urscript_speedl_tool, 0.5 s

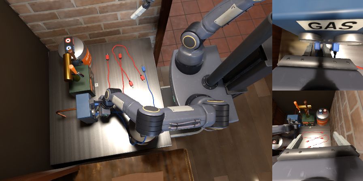R -25 637 583, -66 74 -15, -22 0 98, 110. L -227 1064 199, -50 83 -25, -15 21 97, 34. Base. Camera 1142, -1 95 30, 100 1 0

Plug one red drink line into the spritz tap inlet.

speedl(in_tool([0.000, 0.000, 0.000, 0.00, 0.00, 0.00]), a=5) # right
rq_move(0) # right
speedl(in_tool([-0.009, 0.023, -0.096, -0.08, 0.05, 0.10]), a=5) # left
rq_move(177) # left
set_base([0.000, 0.000, 0.000])
